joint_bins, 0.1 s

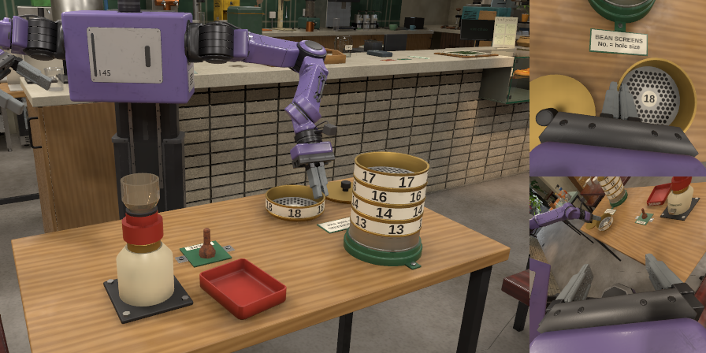R joints 113 63 68 108 135 60 -61, 487 -112 281, 2 85 -52, 92 -22 -33, 94. L joints 107 115 51 122 32 56 31, 408 523 38, 52 20 -83, 36 -93 0, 6. Torso joints 742. Base. Camera 1564 365 491, -94 2 -34, 1 100 2

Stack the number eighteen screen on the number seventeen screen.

128 128 128 128 128 128 128 255 127 130 134 130 131 133 123 1 128 128 128 128
